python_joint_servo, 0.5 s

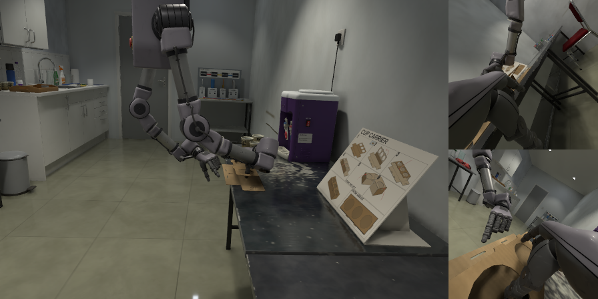R joints 7 4 62 -116 88 70, 376 -53 788, -7 41 -91, -8 91 42, 64, tips 15 -9 123, 25 96 127, 5 44 74, -11 40 66, -27 38 59. L joints -23 -2 69 -88 55 39, 271 35 717, 37 -42 -83, -26 81 -53, 70, tips 15 12 123, 25 -101 126, 5 -44 74, -11 -40 66, -27 -37 60. Torso joints 521. Base. Camera -81 -1243 1192, 29 93 -25, 96 -28 5
right.servo_j([0.127, 0.061, 1.083, -2.019, 1.528, 1.220])
right.gripper.move(0.064)
right.move_thumb(0.015, -0.009, 0.123)
right.move_index(0.025, 0.096, 0.127)
right.move_middle(0.005, 0.044, 0.074)
right.move_ring(-0.011, 0.040, 0.066)
right.move_little(-0.027, 0.038, 0.059)
left.servo_j([-0.393, -0.038, 1.208, -1.532, 0.955, 0.679])
left.gripper.move(0.070)
left.move_thumb(0.015, 0.012, 0.123)
left.move_index(0.025, -0.101, 0.126)
left.move_middle(0.005, -0.044, 0.074)
left.move_ring(-0.011, -0.040, 0.066)
left.move_little(-0.027, -0.037, 0.060)
torso.move(0.521)
base.move(0.000, 0.000, 0.000)

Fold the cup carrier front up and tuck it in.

right.servo_j([0.132, 0.056, 1.020, -1.993, 1.517, 1.171])
right.gripper.move(0.060)
right.move_thumb(0.016, -0.007, 0.124)
right.move_index(0.024, 0.091, 0.128)
right.move_middle(0.005, 0.043, 0.074)
right.move_little(-0.027, 0.038, 0.060)
left.servo_j([-0.360, -0.032, 1.191, -1.540, 0.955, 0.701])
left.move_thumb(0.014, 0.012, 0.123)
left.move_index(0.026, -0.105, 0.124)
left.move_middle(0.005, -0.044, 0.073)
torso.move(0.520)
